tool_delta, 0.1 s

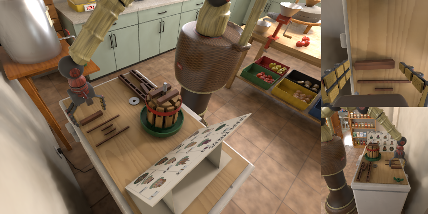R -298 638 514, 1 100 1, 73 -1 69, 128. Base. Camera 674, 4 73 68, 100 -6 0

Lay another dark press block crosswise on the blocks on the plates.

R500499508501500500500 B500500500
